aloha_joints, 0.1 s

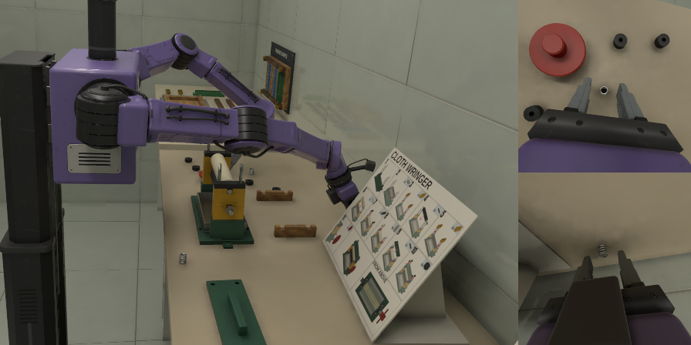R joints 88 -6 58 38 -78 -55 -110, 721 -5 35, 52 1 -85, 0 100 0, 48. L joints 113 53 29 78 -26 -103 39, 422 454 34, -53 0 -85, 0 100 0, 47. Torso joints 754. Base. Camera 146 -1285 605, 21 92 -32, 98 -19 8
[1.971, 0.919, 0.505, 1.355, -0.456, -1.796, 0.675, 0.50, 1.528, -0.104, 1.014, 0.671, -1.363, -0.962, -1.924, 0.51, 0.754, 0.000, 0.000, 0.000]

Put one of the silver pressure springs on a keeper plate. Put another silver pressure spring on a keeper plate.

[1.935, 0.915, 0.511, 1.343, -0.475, -1.752, 0.648, 0.08, 1.499, -0.121, 0.997, 0.639, -1.376, -0.936, -1.929, 0.09, 0.754, 0.000, 0.000, 0.000]
